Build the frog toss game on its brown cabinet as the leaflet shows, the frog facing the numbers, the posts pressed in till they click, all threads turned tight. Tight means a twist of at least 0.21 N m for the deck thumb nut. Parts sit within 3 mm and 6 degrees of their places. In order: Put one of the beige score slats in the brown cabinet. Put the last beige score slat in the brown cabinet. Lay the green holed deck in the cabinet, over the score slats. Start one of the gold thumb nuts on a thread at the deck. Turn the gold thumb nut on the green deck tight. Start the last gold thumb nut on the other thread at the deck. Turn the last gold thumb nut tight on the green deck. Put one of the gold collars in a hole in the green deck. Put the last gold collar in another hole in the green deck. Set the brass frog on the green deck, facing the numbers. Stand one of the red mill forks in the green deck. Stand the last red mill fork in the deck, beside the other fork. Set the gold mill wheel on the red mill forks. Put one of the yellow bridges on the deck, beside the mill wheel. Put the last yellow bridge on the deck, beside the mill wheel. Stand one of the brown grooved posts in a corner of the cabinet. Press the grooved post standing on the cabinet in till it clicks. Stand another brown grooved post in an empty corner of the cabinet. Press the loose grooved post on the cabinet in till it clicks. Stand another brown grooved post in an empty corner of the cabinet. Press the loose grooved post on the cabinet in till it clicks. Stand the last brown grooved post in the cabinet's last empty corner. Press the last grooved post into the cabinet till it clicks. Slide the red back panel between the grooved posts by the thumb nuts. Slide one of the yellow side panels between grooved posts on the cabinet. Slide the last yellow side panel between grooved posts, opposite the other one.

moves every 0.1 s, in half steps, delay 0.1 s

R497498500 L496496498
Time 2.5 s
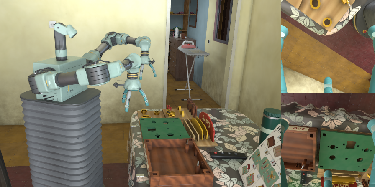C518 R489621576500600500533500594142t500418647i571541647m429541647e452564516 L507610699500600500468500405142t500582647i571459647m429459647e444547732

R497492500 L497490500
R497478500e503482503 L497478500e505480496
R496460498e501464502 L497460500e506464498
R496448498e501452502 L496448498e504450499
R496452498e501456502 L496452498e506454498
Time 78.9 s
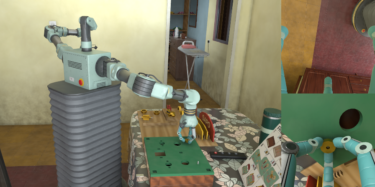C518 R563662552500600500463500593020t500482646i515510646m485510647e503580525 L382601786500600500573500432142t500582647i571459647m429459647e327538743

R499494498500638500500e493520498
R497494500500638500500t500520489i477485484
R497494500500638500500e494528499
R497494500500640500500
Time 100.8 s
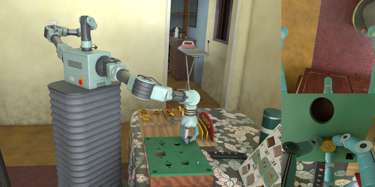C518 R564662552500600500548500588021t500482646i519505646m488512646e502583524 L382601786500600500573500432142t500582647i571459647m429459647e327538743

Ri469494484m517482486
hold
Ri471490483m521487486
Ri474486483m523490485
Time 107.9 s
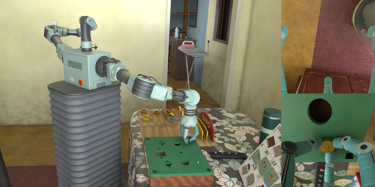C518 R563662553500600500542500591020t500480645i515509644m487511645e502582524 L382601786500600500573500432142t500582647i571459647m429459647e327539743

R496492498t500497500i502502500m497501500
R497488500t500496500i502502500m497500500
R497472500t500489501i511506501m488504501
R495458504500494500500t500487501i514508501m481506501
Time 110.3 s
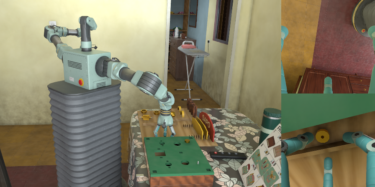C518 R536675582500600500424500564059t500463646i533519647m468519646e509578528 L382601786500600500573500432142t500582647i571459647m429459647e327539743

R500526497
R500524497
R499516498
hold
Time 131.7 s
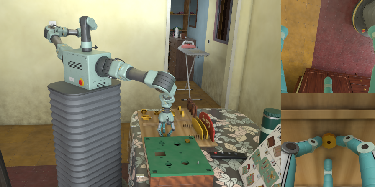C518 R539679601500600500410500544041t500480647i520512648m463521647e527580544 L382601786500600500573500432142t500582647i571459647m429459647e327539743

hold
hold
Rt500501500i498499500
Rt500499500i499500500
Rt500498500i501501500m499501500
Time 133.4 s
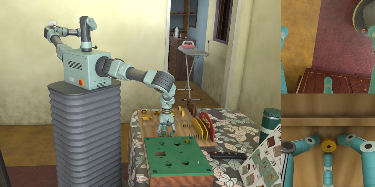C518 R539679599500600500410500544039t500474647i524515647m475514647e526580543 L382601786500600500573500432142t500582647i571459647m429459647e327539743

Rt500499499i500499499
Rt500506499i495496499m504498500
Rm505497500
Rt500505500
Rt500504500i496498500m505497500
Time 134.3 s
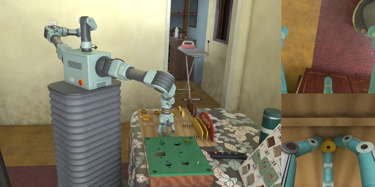C518 R539679599500600500410500544024t500481647i518510647m483510647e526580543 L382601786500600500573500432142t500582647i571459647m429459647e327539743

Rt500515493i481489489m519489488
Rt500518490i477487485m523487484
R499496498t500514493i482490490m518489489
R499478498i482491490
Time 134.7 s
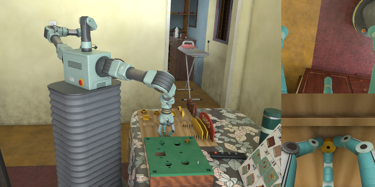C518 R539679599500600500410500544021t500482646i517509646m484509646e526580543 L382601786500600500573500432142t500582647i571459647m429459647e327539743

R499456496500496500500m518489489
R504426476500480500500
R511408453500462500500
R520408420500434500500
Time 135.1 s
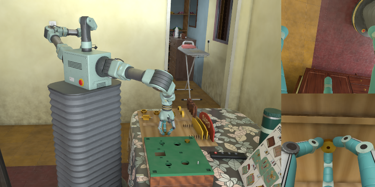C518 R540670596500600500407500536021t500482646i517509646m484509646e521576538 L382601786500600500573500432142t500582647i571459647m429459647e327539743

R527420396500414500500
R531440380500400500500t500515492i480490489m521487487e422444448
R533456376500394500500t500518490i476488485m524485483e426452457
R535470374500392500500t500519489i475488484m526485482
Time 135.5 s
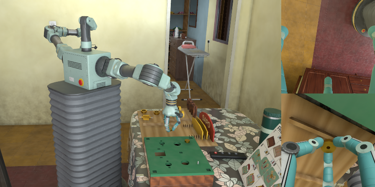C518 R544660581500600500400500493021t500482646i516509646m484509646e511568530 L382601786500600500573500432142t500582647i571459647m429459647e327539743

R533480376500392500500
R533482376500392500500
R533484376499392498500e467470488
R533486376499394498500e474480490
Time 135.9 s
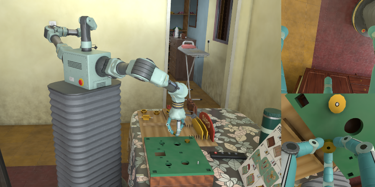C518 R550656560500600500423500437020t500483645i516509645m484510646e502561526 L382601786500600500573500432142t500582647i571459647m429459647e327539743

R532488377499396498500e481490492
R532488377500396500500e489494496
R530490378500396500500e496500498
R531490380500396500500e503506500
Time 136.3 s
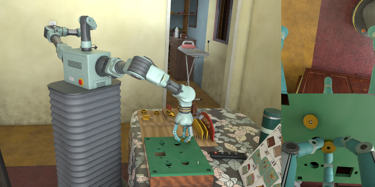C518 R556654537500600500478500402020t500483645i516509645m484510646e498559524 L382601786500600500573500432142t500582647i571459647m429459647e327538743

R531492380499396498500e508516501
R531494380499398498500e518524503
R530496381499398498500e525532506
R529500386499402498500e533538509
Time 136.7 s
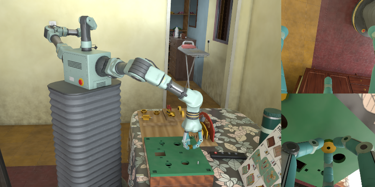C518 R561654520500600500528500404020t500483645i516509645m484510646e499561524 L382601786500600500573500432142t500582647i571459647m429459647e327538743

R523506407499418498500e536542510
R517510432499440498500e529542507
R510512456497460500500e506556498
R504510473496474498500e494556489
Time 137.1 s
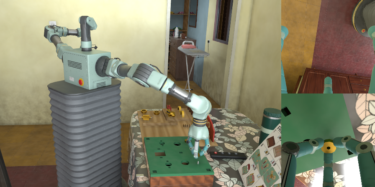C518 R565655505500600501567500425020t500483645i516509645m484510646e504567526 L382601786500600500573500432142t500582647i571459647m429459647e327538743

hold
R498502494
hold
hold
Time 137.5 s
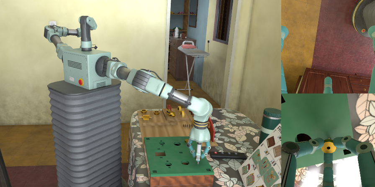C518 R566657503501600499573499431020t500483645i516509645m484510646e503574525 L382601786500600500573500432142t500582647i571459647m429459647e327538743

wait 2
R499498498
R501500494503510503500t500518491i475489485m526484481
R505502493504520505500
R503504495
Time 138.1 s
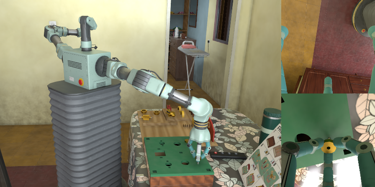C518 R566657502500600499571499430020t500483645i516510646m484509646e503574525 L382601786500600500573500432142t500582647i571459647m429459647e327538743

R502506499503512503500
R499504498
R497504500
R497502500
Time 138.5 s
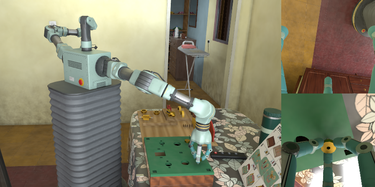C518 R567658502498600501566502425020t500483645i516510645m484509646e506576527 L382601786500600500573500432142t500582647i571459647m429459647e327538743

R497504500
R500504500
R499506498
R497496500
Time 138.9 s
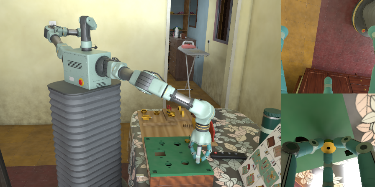C518 R567659502498600501566502425020t500483645i515510645m484509646e507576527 L382601786500600500573500432142t500582647i571459647m429459647e327538743

R497496500
hold
R499498498
hold
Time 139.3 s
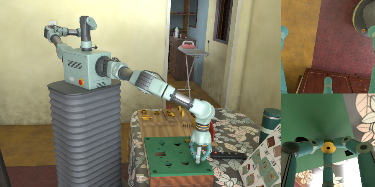C518 R567659502498600501566502425020t500483646i515510645m484509646e506576527 L382601786500600500573500432142t500582647i571459647m429459647e327538743

hold
Ri477488486m527485481
R498496501499510496500
R498494501496520495500
R497496503497522497500
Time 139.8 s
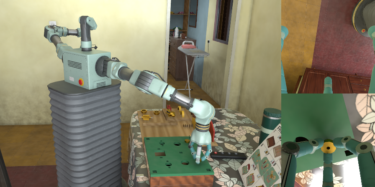C518 R567659502499600501565501424020t500483646i516509645m484509646e506576527 L382601786500600500573500432142t500582647i571459647m429459647e327538743

R497500503499514498500
R497504500
R497506500
R499506498
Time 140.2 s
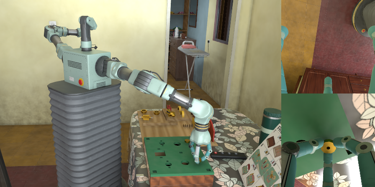C518 R567659502500600500558500418020t500483646i516509645m484509646e505576526 L382601786500600500573500432142t500582647i571459647m429459647e327538743

R497508500
R497506500
R497506500
hold
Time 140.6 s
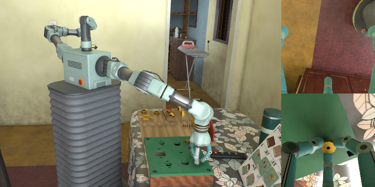C518 R567661502500600500558500418020t500483646i516509645m484509646e505576526 L382601786500600500573500432142t500582647i571459647m429459647e327538743

R499500498
hold
hold
R499498498500512500500
R497498497500528500500
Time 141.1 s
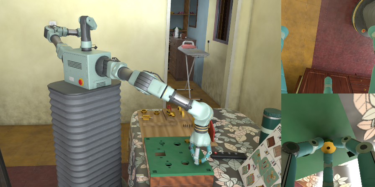C518 R567661503500600500558500418020t500483646i516509645m484509646e506577526 L382601786500600500573500432142t500582647i571459647m429459647e327538743

R497498497500566500500
R497498497500600500500e502502499
R499498498500626500500
R499498498502638499500
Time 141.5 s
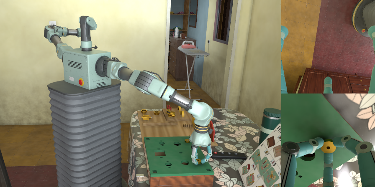C518 R567661502500600500523500403020t500482646i516509646m484509646e506576526 L382601786500600500573500432142t500582647i571459647m429459647e327538743

R499498498500640497500e497500497
R497498497499642498500
R497498497500642500500
R497498497500642500500e502502499
